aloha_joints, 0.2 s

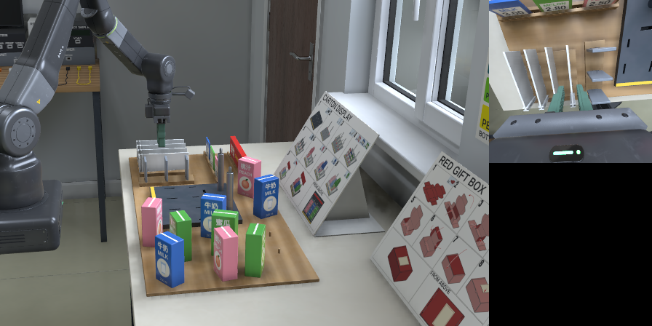R joints -47 45 87 0 49 48, 453 325 914, 0 0 -100, -1 -100 0, 24. Torso joints 492. Base. Camera 285 -1617 1575, 20 92 -35, 98 -20 2
[-0.819, 0.780, 1.514, -0.004, 0.848, 0.834, 0.22, 0.492, 0.000, 0.000, 0.000]

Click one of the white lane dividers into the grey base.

[-0.820, 0.800, 1.521, 0.000, 0.817, 0.834, 0.22, 0.493, 0.000, 0.000, 0.000]
